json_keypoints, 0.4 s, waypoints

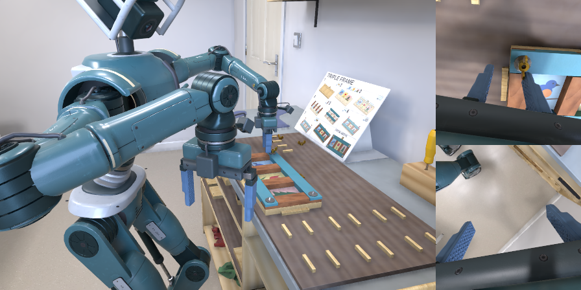R 300 -331 194, 0 1 -100, 94 -34 0, 110. L 403 286 67, 1 0 -100, 17 -99 0, 44. Base. Camera 368 -844 515, -12 92 -36, 99 12 -2
{"right": {"points": [299.8, -331.5, 314.0, 238.6, -308.5, 194.2, 360.7, -353.2, 193.8]}, "left": {"points": [402.3, 285.7, 186.5, 408.6, 254.2, 66.5, 397.6, 317.7, 66.5]}, "base": [0.0, 0.0, 0.000]}

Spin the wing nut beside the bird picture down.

{"right": {"points": [299.6, -331.1, 314.1, 238.5, -308.2, 194.3, 360.6, -352.9, 194.0]}, "left": {"points": [405.7, 312.0, 186.7, 411.8, 280.8, 66.6, 400.8, 344.0, 66.7]}, "base": [0.0, 0.0, 0.001]}
